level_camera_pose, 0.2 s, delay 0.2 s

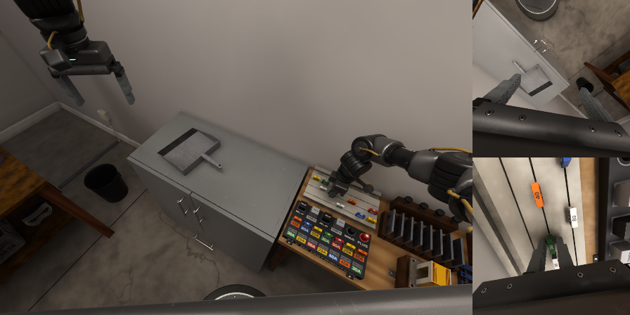R 405 768 415, 0 100 0, -51 0 -86, 21. L -314 299 411, 0 100 0, -100 0 -5, 110. Base. Camera 806, 0 79 62, 100 0 0
R601692354500600500449500414021 L422575353500600500400500495110 B500500500

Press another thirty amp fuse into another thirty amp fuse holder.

R601692354500600500449500414000
